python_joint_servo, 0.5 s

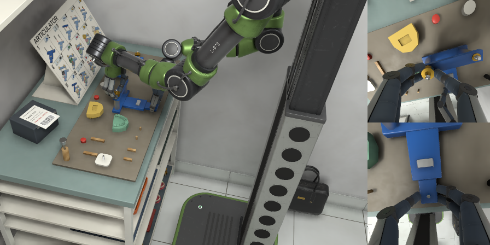R joints -11 -15 95 41 -67 84, 396 -97 889, 21 0 -98, 1 -100 0, 28, tips 0 -23 144, 12 22 146, -12 22 146. L joints -23 21 67 39 -87 91, 527 -46 963, 0 1 -100, -36 -93 -1, 17, tips 0 18 145, 12 -16 146, -12 -17 146. Torso joints 831. Base. Camera 102 1089 1947, 10 -72 -68, -97 -21 8
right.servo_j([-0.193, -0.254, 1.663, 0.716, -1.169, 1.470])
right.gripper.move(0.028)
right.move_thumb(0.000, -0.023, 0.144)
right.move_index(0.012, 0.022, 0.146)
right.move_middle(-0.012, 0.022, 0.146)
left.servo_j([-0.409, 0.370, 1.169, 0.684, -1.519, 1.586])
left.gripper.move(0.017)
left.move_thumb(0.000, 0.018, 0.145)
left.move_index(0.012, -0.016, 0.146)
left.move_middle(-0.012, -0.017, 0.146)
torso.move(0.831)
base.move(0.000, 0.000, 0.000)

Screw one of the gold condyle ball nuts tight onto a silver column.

right.servo_j([-0.192, -0.255, 1.664, 0.719, -1.168, 1.469])
right.gripper.move(0.013)
right.move_thumb(0.000, 0.001, 0.135)
right.move_index(0.012, 0.003, 0.139)
right.move_middle(-0.012, 0.004, 0.139)
left.servo_j([-0.448, 0.567, 0.855, 0.490, -1.923, 0.818])
left.move_thumb(0.000, 0.019, 0.145)
left.move_index(0.012, -0.017, 0.146)
left.move_middle(-0.012, -0.018, 0.146)
